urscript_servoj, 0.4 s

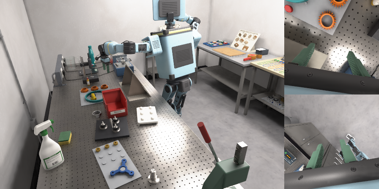R joints 130 54 -78 118 -69 109 112, 367 -250 366, 19 -1 -98, -69 -72 -12, 41. L joints 79 123 -74 107 -79 82 -106, 172 654 165, 1 0 -100, 100 -2 1, 82. Torso joints 494. Base. Camera -1571 1320 833, 76 -45 -46, -53 -84 -5
servoj([2.2753, 0.9453, -1.3537, 2.0520, -1.2030, 1.8937, 1.9558]) # right
rq_move(159) # right
servoj([1.3871, 2.1465, -1.2912, 1.8636, -1.3740, 1.4321, -1.8532]) # left
rq_move(66) # left
set_torso([0.494])
set_base([0.000, 0.000, 0.0000])

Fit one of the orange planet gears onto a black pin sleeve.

servoj([2.2745, 0.9458, -1.3544, 2.0517, -1.2037, 1.8936, 1.9548]) # right
servoj([1.4198, 2.0927, -1.5490, 1.7070, -1.4221, 1.2362, -1.9972]) # left
set_base([0.000, 0.000, -0.0002])
